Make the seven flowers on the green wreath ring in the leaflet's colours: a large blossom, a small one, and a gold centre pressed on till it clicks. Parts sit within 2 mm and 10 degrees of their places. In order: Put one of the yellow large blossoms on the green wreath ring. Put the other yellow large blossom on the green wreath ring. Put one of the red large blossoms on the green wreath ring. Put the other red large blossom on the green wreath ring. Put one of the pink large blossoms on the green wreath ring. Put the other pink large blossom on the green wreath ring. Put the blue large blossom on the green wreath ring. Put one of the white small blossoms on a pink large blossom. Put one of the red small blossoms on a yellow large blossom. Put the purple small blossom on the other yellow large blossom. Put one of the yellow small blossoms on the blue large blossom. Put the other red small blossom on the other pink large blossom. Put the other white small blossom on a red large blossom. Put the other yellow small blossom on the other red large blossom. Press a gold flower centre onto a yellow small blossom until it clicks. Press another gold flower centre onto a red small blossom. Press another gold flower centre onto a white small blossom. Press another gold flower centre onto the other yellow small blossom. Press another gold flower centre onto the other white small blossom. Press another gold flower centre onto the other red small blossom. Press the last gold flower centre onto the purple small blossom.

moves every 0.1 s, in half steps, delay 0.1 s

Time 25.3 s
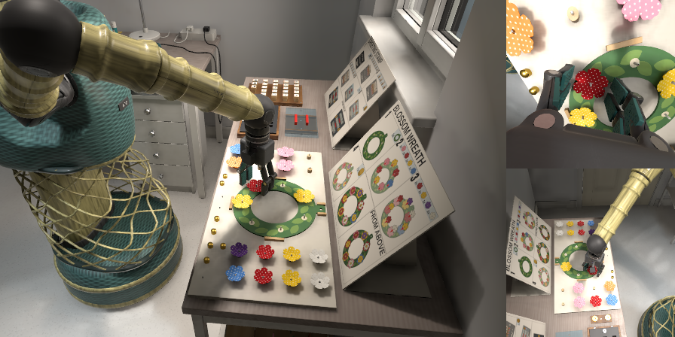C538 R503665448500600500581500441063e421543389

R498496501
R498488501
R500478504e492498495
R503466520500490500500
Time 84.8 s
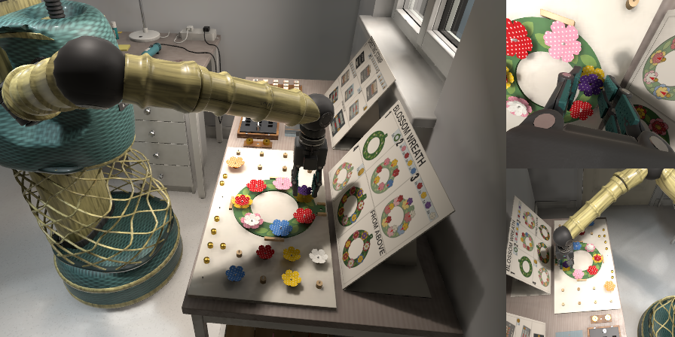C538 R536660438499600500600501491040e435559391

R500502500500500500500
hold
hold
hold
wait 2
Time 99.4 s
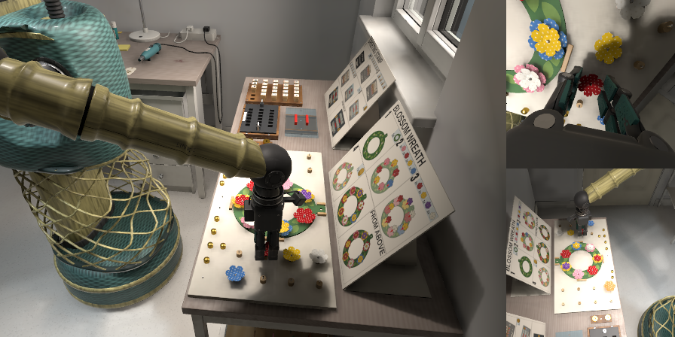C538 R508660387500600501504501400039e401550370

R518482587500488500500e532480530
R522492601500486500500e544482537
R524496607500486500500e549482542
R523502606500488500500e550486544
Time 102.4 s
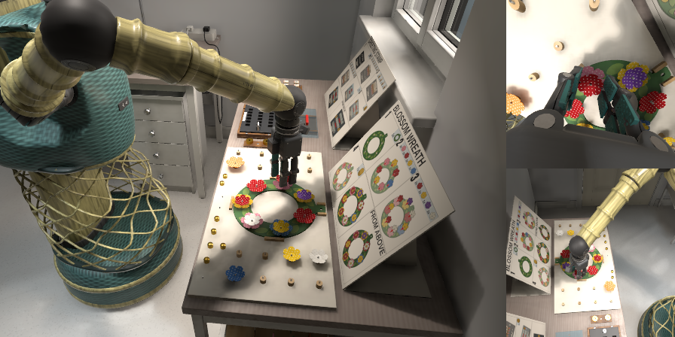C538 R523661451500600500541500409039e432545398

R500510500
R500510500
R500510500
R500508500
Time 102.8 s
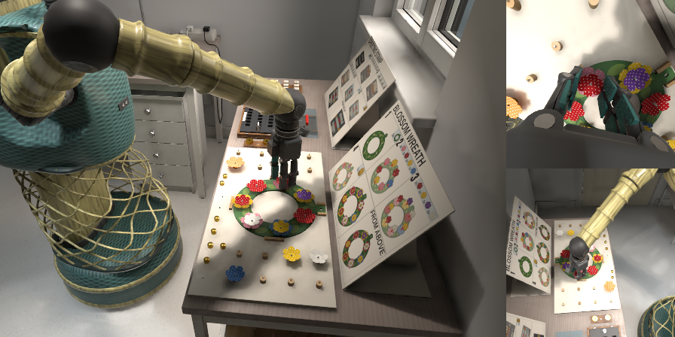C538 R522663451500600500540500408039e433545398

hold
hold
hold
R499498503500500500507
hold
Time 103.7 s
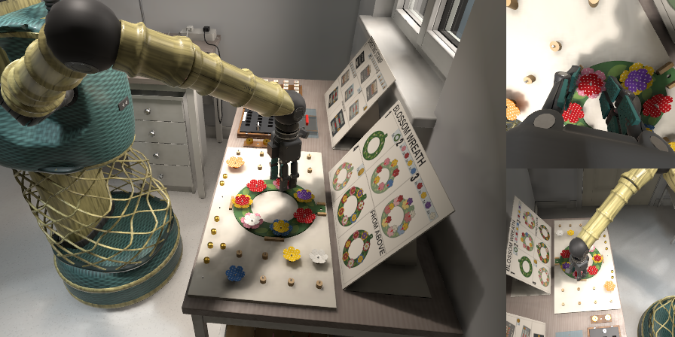C538 R523664451500600501540500408046e433546398

R503472489500504500500
R508466467500510500500e481496484
R516472438500514500500e477504474
R521484412500516500500e477512467
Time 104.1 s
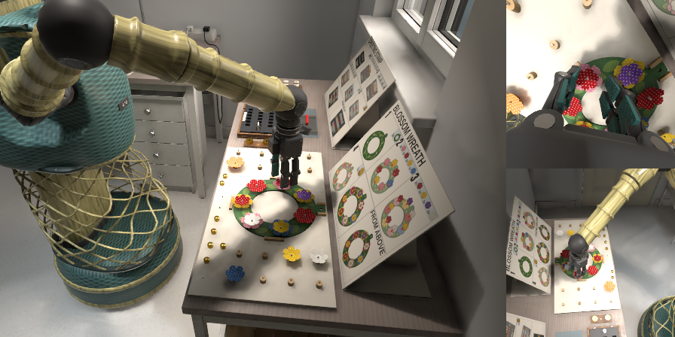C538 R523658446500600501536500407046e429544395

R526492397500518500500e481516465
R527498392500518500500e485520467
R527500392500518500500e487522471
R526500390498518501500e488524472
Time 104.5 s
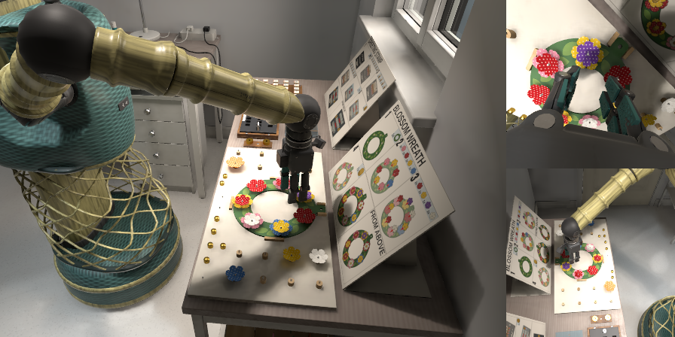C538 R528656427500600501525501403046e426547390

R526498393498518501500e493524476
R526498393499518498500e495524480
R525500400499516498500e497524483
R522500409497516499500e502522487
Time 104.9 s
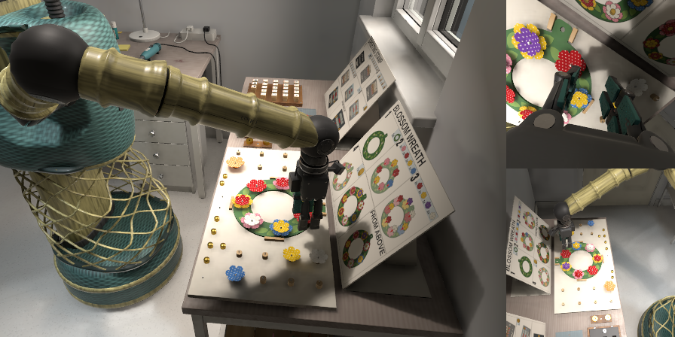C538 R534657401500600501510501401046e424555383

R518502426498518501500
R516504441499518498500
R511506460499516498500
R505508478497516499500
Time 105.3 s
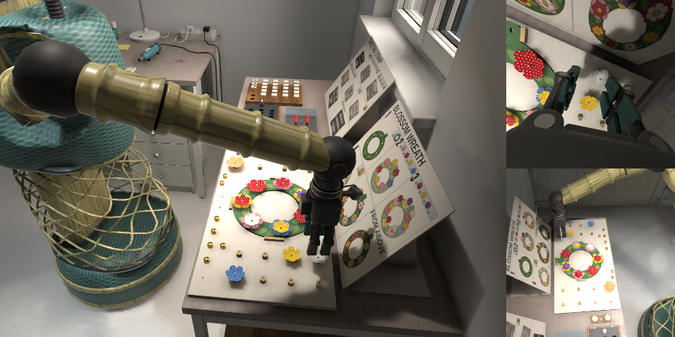C538 R538657386500600501499501400046e425558382

R502508492498512501500
R502506499500506500500
R500502500500504500500
hold
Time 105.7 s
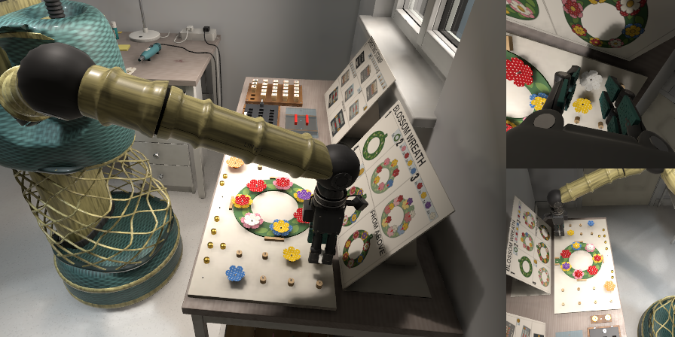C538 R538659383500600501490501400046e426559382

hold
hold
hold
hold
R501504502
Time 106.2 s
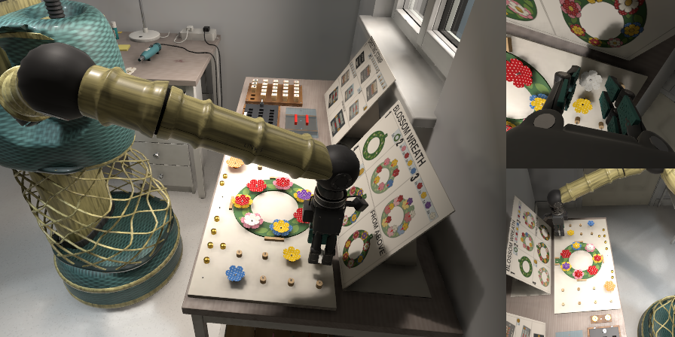C538 R538659383500600501490501401046e426558382

R501510502
R499516503
R499516503
R500512500
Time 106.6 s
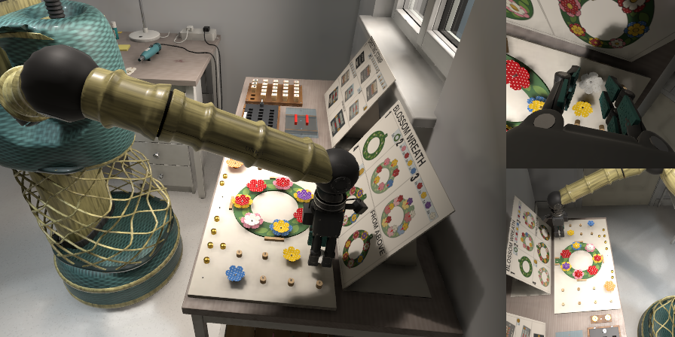C538 R538662383500600501490501401046e427559383

R500506500
hold
R498500501
hold
hold
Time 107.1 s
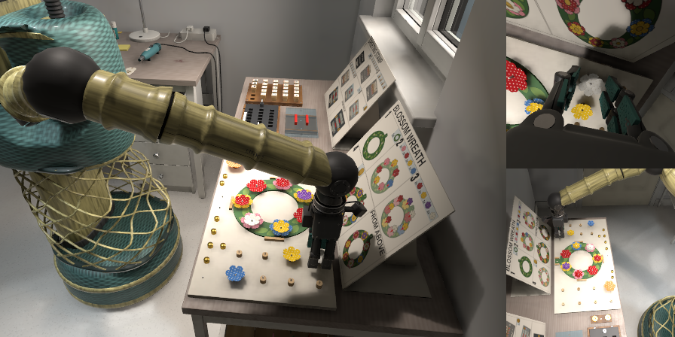C538 R538663383500600501490501401046e427560382

R501500502499500498492
hold
R501498502500500500500
hold
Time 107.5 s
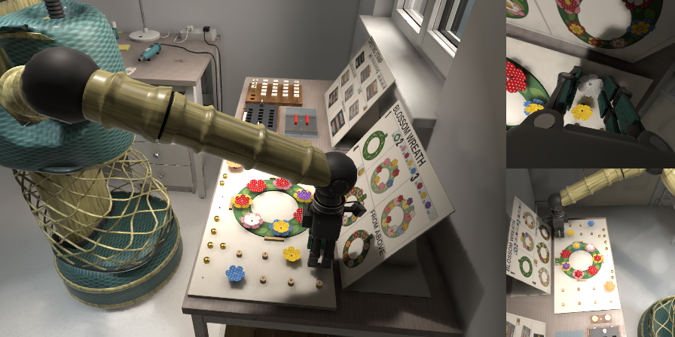C538 R538663383500600500490500401040e427560382

R498496501
R498490501
R499482503500502500500e493496497
R499472517500508500500e494488501
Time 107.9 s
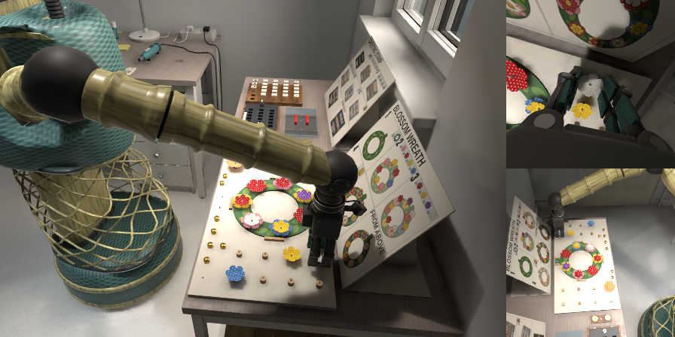C538 R538661383500600501489501401040e427559382

R495470534500514500500
R493476561500520500500
R491488581500522500500
R491496588498524501500e509468530
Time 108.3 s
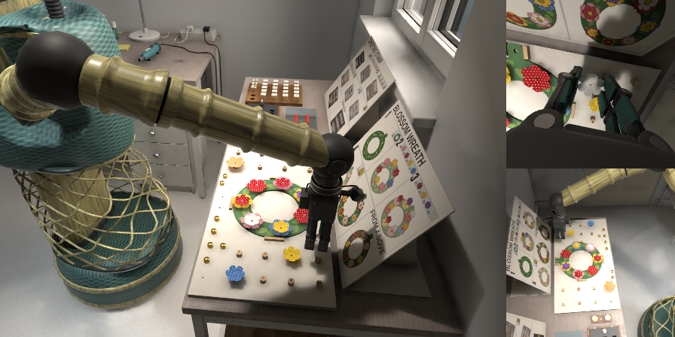C538 R537657395501600501476501403040e427553386

R488500584501524502500
R490502576501524502500
R491506566500524500500
R493508554500524500500
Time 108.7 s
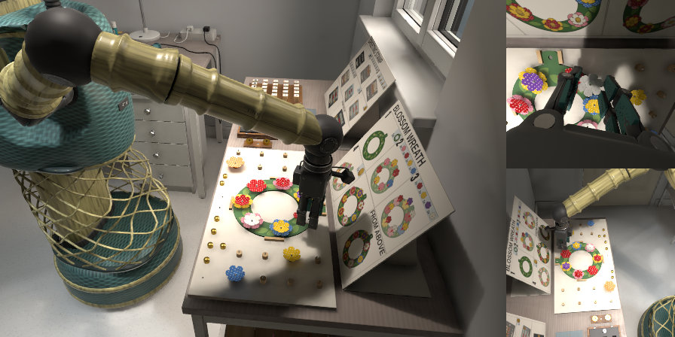C538 R535657410500600500461500408040e429548391

R496510540500522500500
R497512525500520500500
R499510517502516499500e506500506
R498504508502512499500e502504499
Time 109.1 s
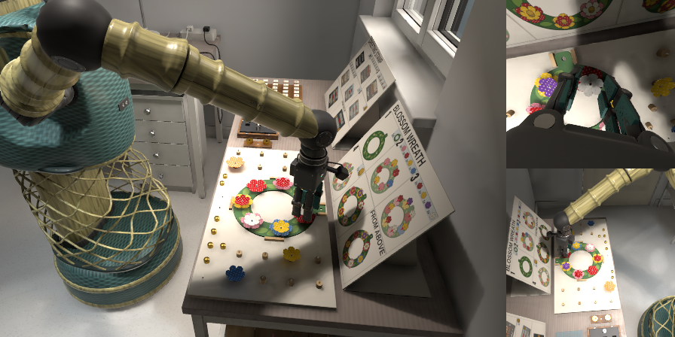C538 R535660417500600500446500416040e431544397

R499504503500510500500
hold
hold
R498500501
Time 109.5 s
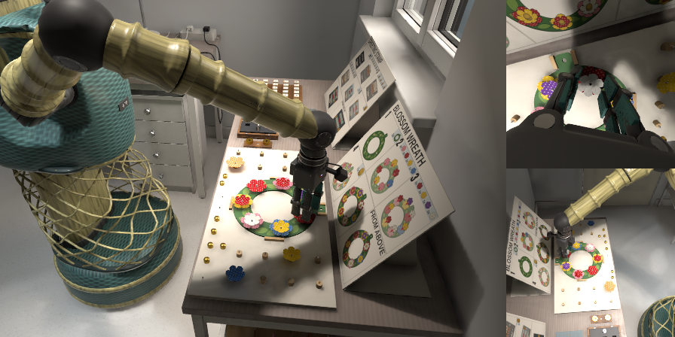C538 R535660418501600500442500419040e432545397

hold
hold
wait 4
R500500500
R500502500500502500500
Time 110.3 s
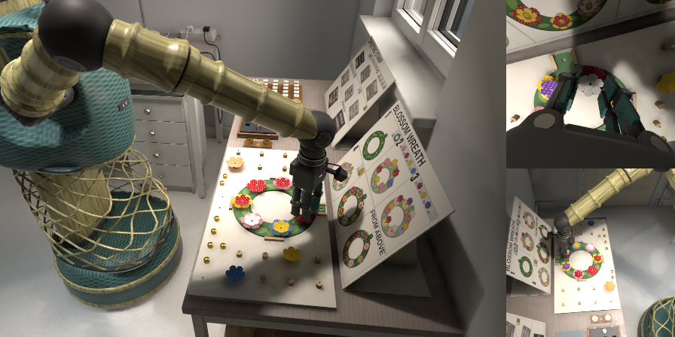C538 R535660418501600500442500419040e432545397

R499504498
R500506500500502500500
R500508500
R500508500
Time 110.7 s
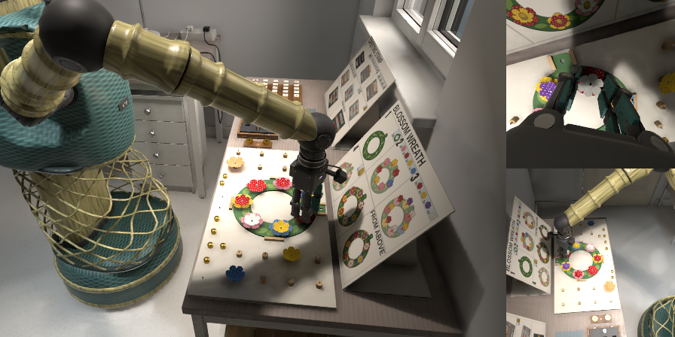C538 R535662418501600500441501419040e432545397

R500508500
R500506500
R501504502
hold
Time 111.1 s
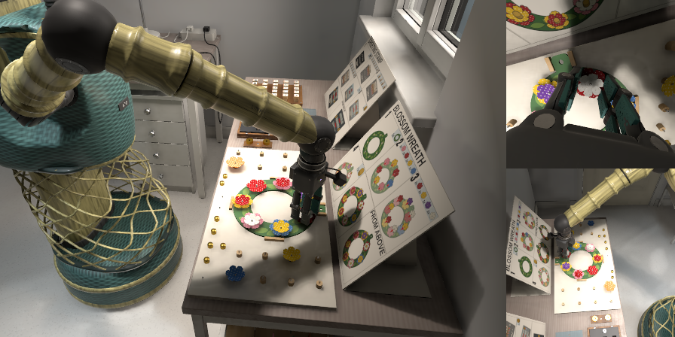C538 R535663418501600500441501420040e432546397

R498500501
hold
hold
R500500500500500500506
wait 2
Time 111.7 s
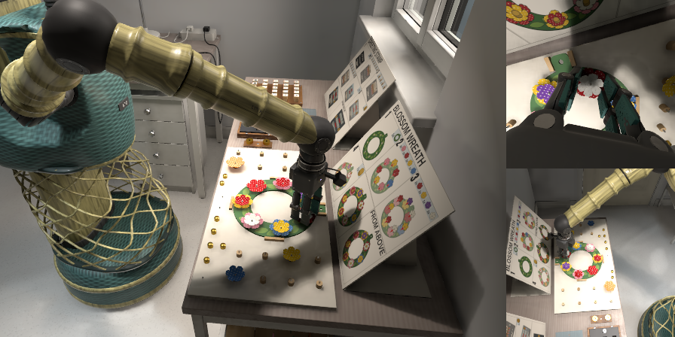C538 R535664418501600500441501420041e433546398

hold
R501494502
R501486502
R497476495
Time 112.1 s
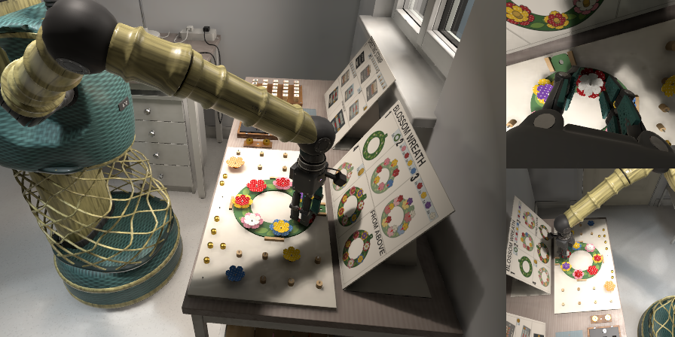C538 R535663418500600500441501420046e433546398

R491468482500498500500
R484470458500496500500e471494471
R478480434500496500500e462502457
R473490418500496500500e457508453
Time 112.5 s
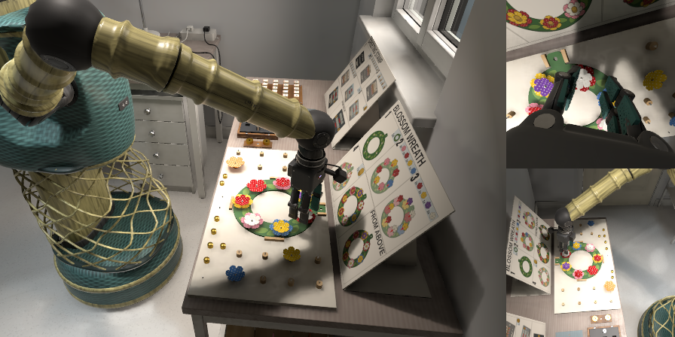C538 R532657411501600500442500418046e428544395

R471496415e458510455
R472498421500496500500e463510459
R476500430e470510467
R479504443498496501500e474510473
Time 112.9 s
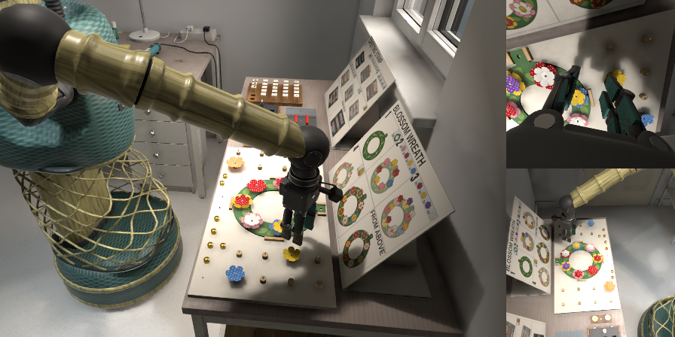C538 R526656394501600501445501417046e420545385

R484504456498496501500
R491504470500496500500
R495506484
R497508495500498500500
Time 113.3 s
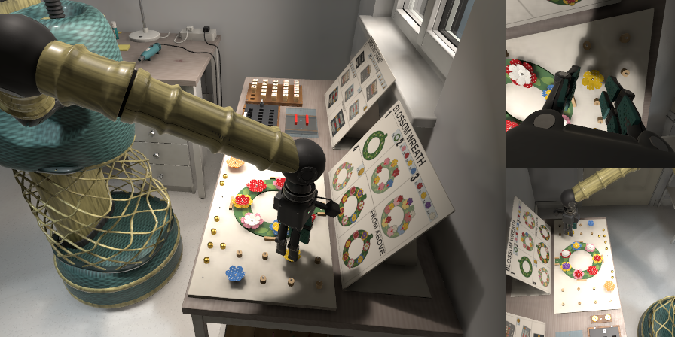C538 R523658385501600501447501415046e415548380

hold
R501502502
hold
hold
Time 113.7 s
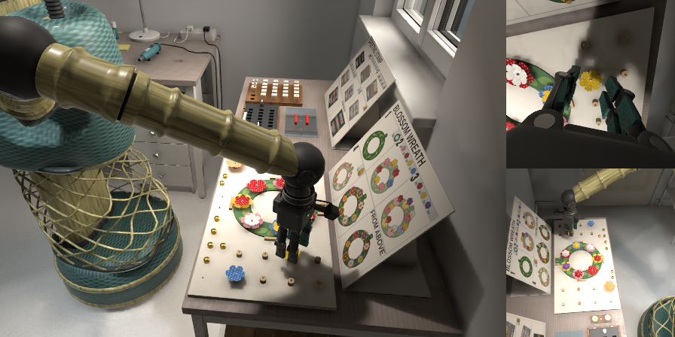C538 R523659385501600501447501415046e415548380

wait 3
R498504501
R498510501
R500516500
R500516500
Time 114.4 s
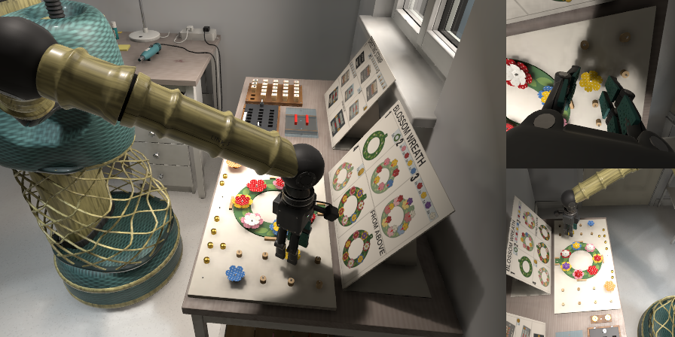C538 R523660385501600501447501415046e416549380

R500514500
R498508501
hold
hold
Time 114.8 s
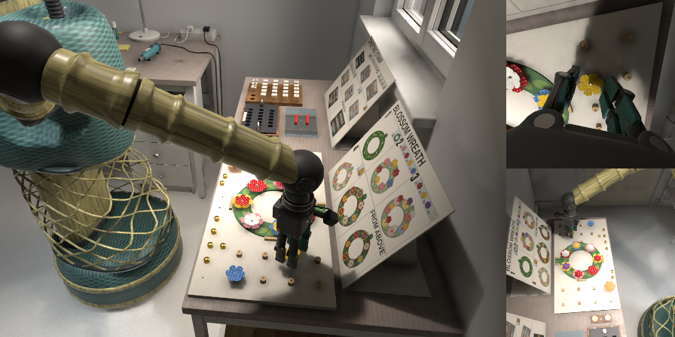C538 R523663385500600501447501415046e416550380

R501498502
hold
R501500502500502500492
hold
hold
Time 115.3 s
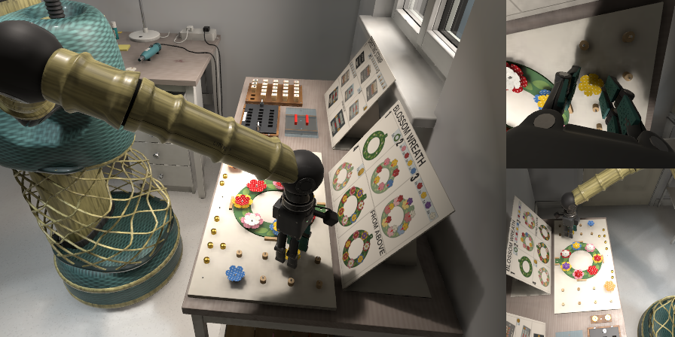C538 R523663385501600501447501415039e417550380

hold
R500496500
R500488500
R498478504
R493470523e488482503
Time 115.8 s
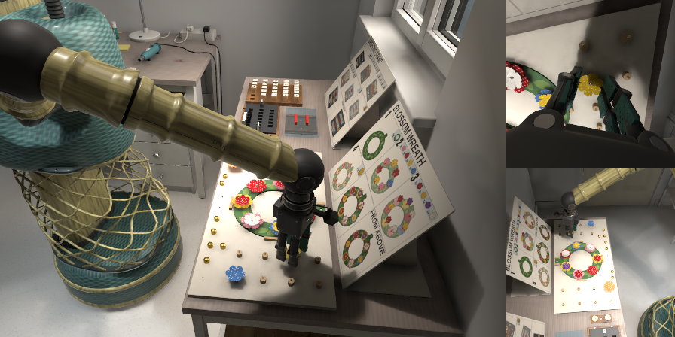C538 R523661385501600501447501415039e416549380

R486470546e486474508
R477478573498502501500e490466518
R469488592e494462525
R467494603500502500500e499462529
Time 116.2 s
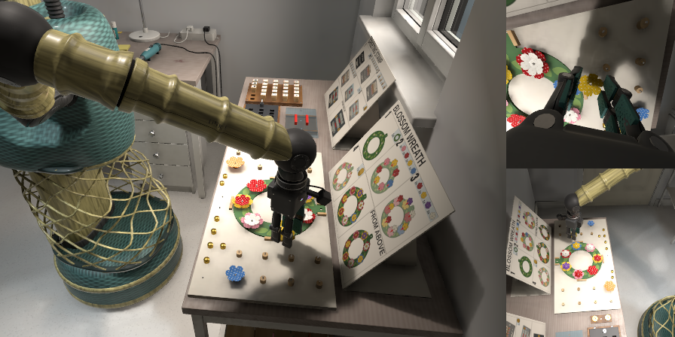C538 R519657396501600500446500416039e414544382

R466498605e503462531
R464500606501502502500e505464535
R464500606501502502500e510466539
R468500601500502500500e510470539
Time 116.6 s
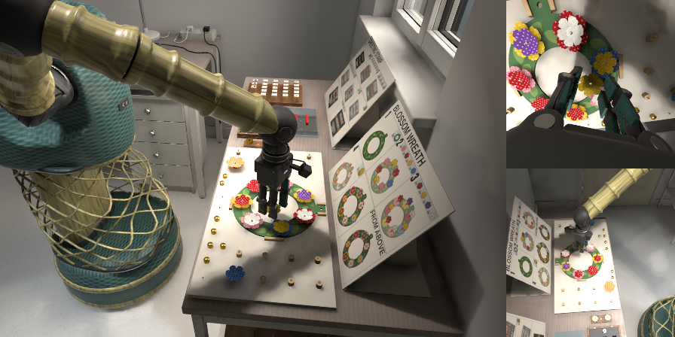C538 R512656419500600500445500417039e415536389

R470500596500502500500e512472539
R472502588501502502500e513476537
R475502578503502501500
R482506563
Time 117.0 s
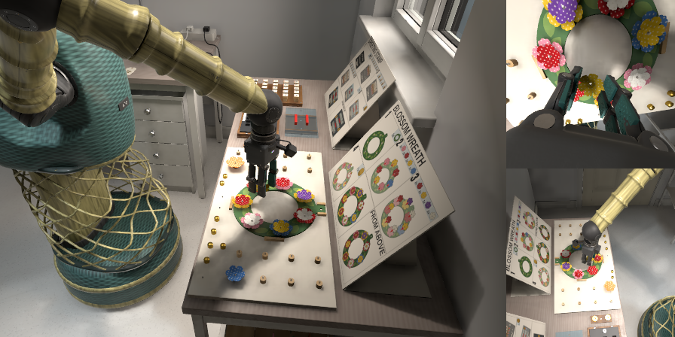C538 R506657439500600500443500418039e417529398

R486508546500502500500
R491510531
R492510521501502502500
R496510512
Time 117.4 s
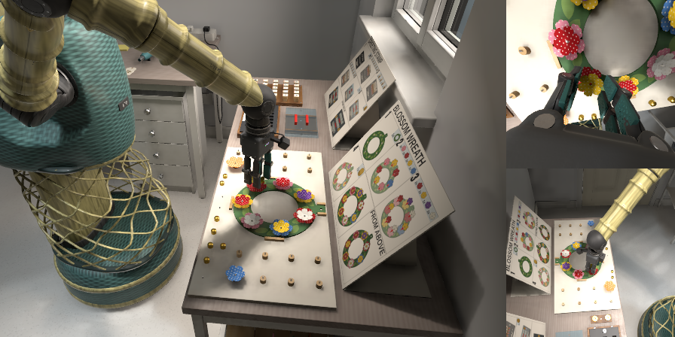C538 R503658448501600500442500418039e420526405

R498508504
R500506500
R500502500
hold
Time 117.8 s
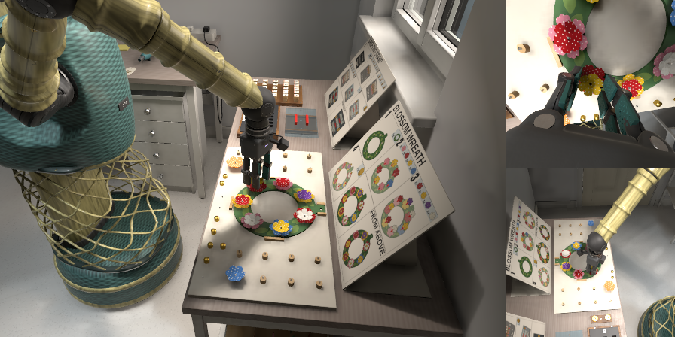C538 R503660449500600500442500419039e421526405

hold
hold
R500500500
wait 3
R500500500500502500500e499504494
R500502500500504500500
R500504500500504500500
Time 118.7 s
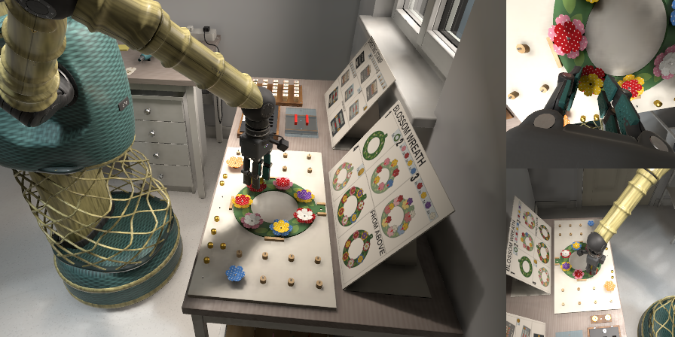C538 R503660449500600500442500419039e421527405

R501506502
R500508500
R500510500
R500510500
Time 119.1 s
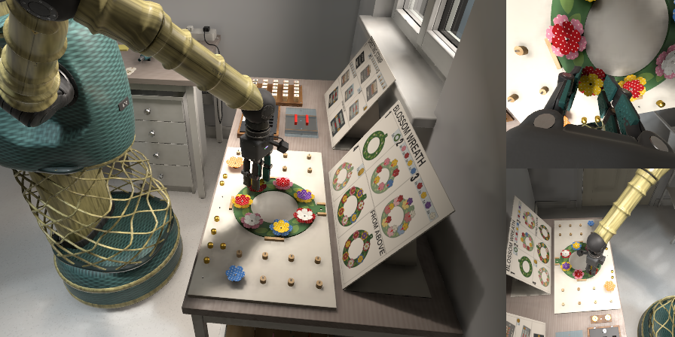C538 R503662448500600500440500420039e422527405

R500510500
R500506500
hold
hold
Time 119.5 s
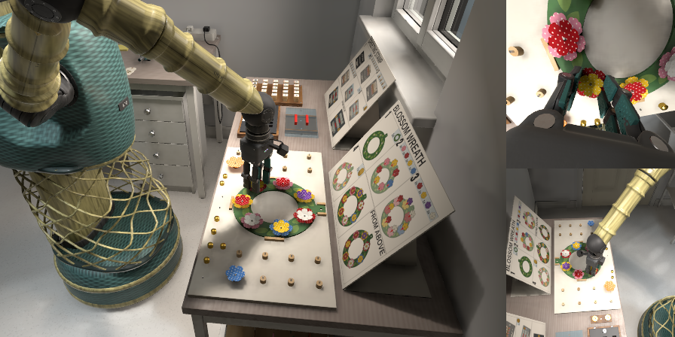C538 R503664448500600500440500420039e423528405

R501500502499500498507
hold
R498500501
hold
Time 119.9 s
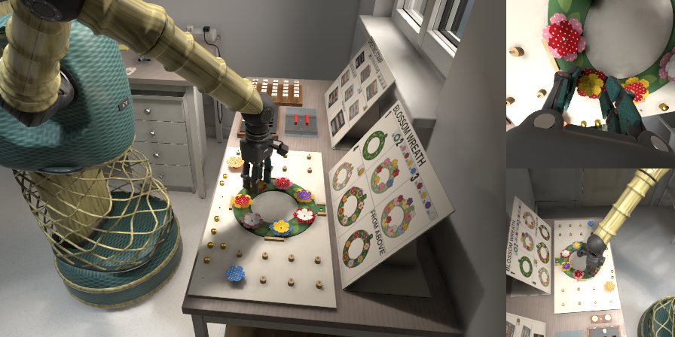C538 R503664448501600500440500420046e423528406

R500498500
R501490502
R498482501
R488470507500498500500
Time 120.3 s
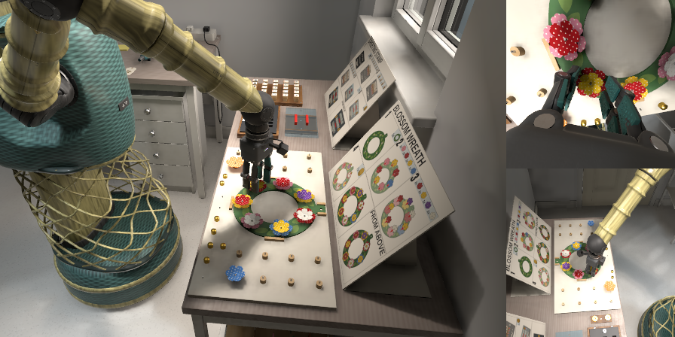C538 R503663448501600500440500420046e423527406

R474464516500494500500e470482490
R453472527500490500500
R435486533501490502500
R433496536501488502500
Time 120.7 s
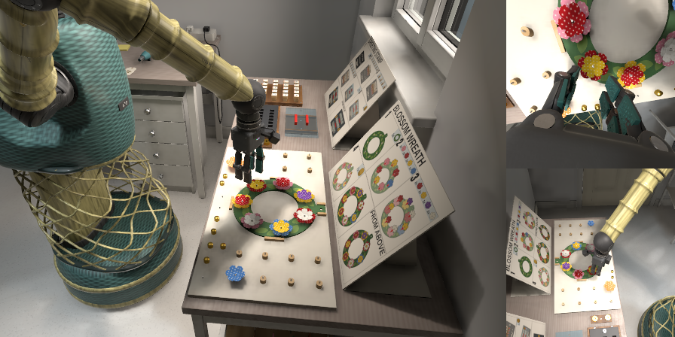C538 R496657452501600500444501417046e417523405

R439504535500488500500e483482506
R453512527500490500500e492492502
R467516518501490502500
R483516510501490502500
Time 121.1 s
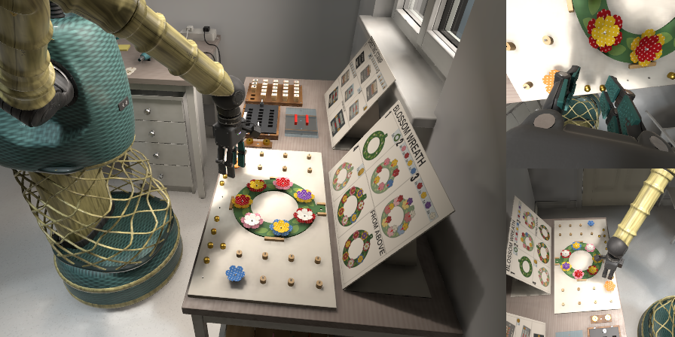C538 R484658459501600500451501413046e413519407

R493512504500490500500
R498508501500494500500
hold
R501502502500498500500
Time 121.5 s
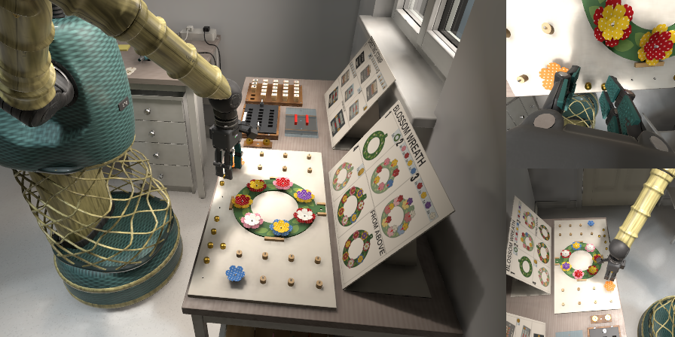C538 R483660460501600500456501410046e414520407

hold
hold
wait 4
R500498500500500500472
hold
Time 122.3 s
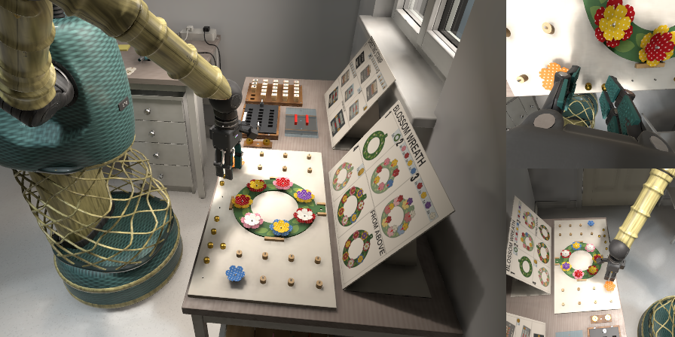C538 R483661460501600500457501410046e414520407

hold
hold
hold
hold
R500504500
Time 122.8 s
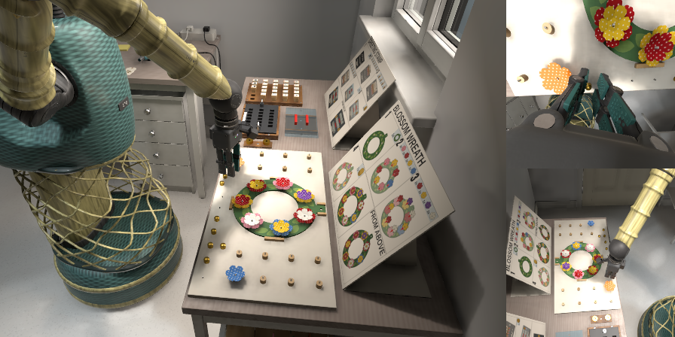C538 R483660460501600500457501410018e414520407

R500512500
R500520500
R498524501
R498520501
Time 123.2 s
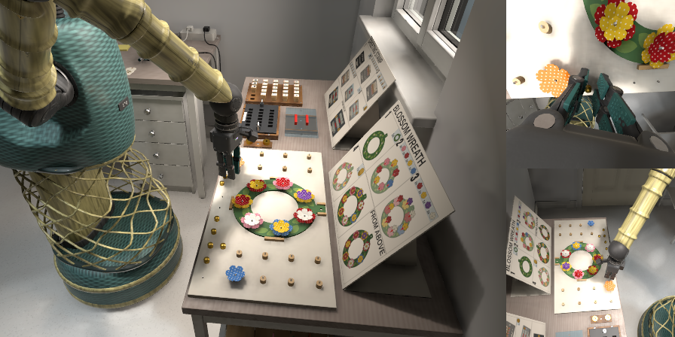C538 R483663460501600500457501410018e416520407

R501514502
hold
R500502500
hold
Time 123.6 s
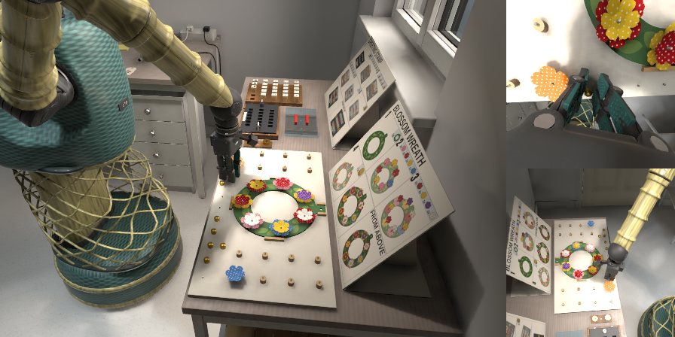C538 R483666460501600500457501410018e418521408

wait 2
R501500502500500500491
Re500506493
R500500500
hold
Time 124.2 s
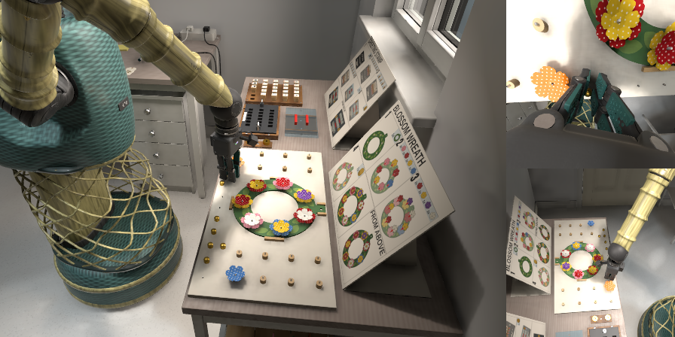C538 R483666460501600500457501410013e418522408

R498494501
R498484501500500500495
R507470496500502500504
R518456491500506500500
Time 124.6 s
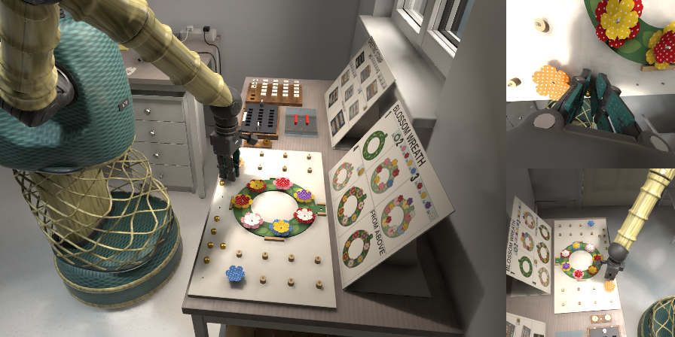C538 R483665460501600500457501410013e417521407

R537458480500508500500e486502485
R559476466500508500500e505518481
R573492458501510502500e521526485
R572500461500510500500e525526492
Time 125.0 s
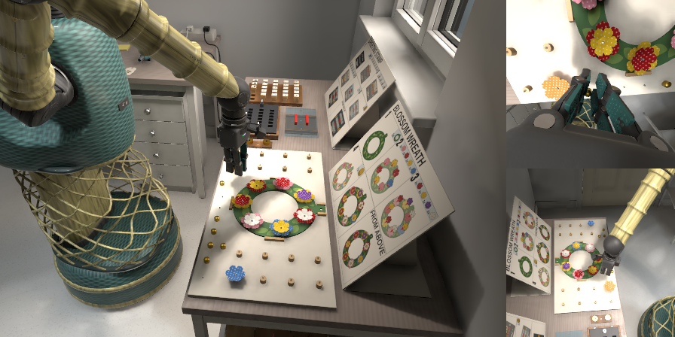C538 R490657456501600501453501412013e414522404

R560504468499510498500e524522497
R545508475499510498500e522518501
R532512480499508498500
R520512487499508498500
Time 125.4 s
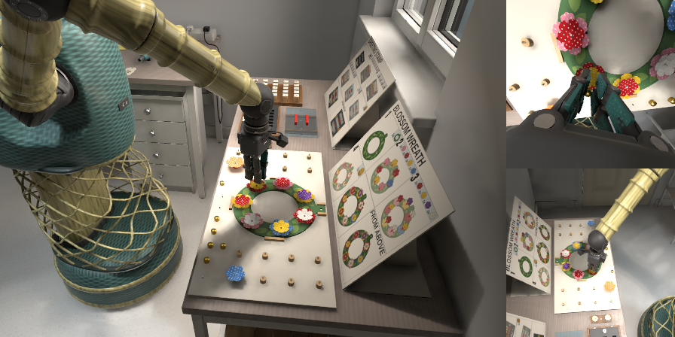C538 R503658448500600501446501416013e420527403

R511508495
R504504500500504500500
R502504499
R500504500500502500500
